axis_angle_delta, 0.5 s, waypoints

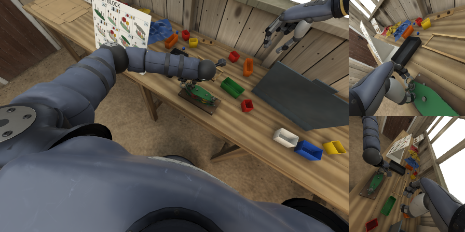R 579 -162 1183, 0 0 -100, 46 89 0, 24, tips 15 27 124, 23 66 126, 6 66 125, -10 40 66, -22 39 59. L 541 96 928, 0 0 -100, -66 -76 0, 48, tips 15 -14 125, 24 -77 126, 6 -77 126, -10 -40 66, -21 -39 60. Base. Head 20 66. Camera 106 20 1478, 38 14 -91, 33 -94 0

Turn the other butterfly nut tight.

right position: 0.0 0.0 0.0; gripper: 2.4; thumb: 0.0 0.0 0.0; index: 0.0 0.0 0.0; middle: 0.0 0.0 0.0; ring: 0.0 0.0 0.0; little: 0.0 0.0 0.0
left position: -0.5 -0.3 -0.3; rotation: 0.08 0.10 0.99 0.5; gripper: 1.9; thumb: 0.0 -1.4 -0.1; index: 0.0 1.3 -0.1; middle: 0.1 1.3 -0.1; ring: 0.0 0.0 0.0; little: 0.0 0.0 -0.1
base: 0.0 0.0 0.0
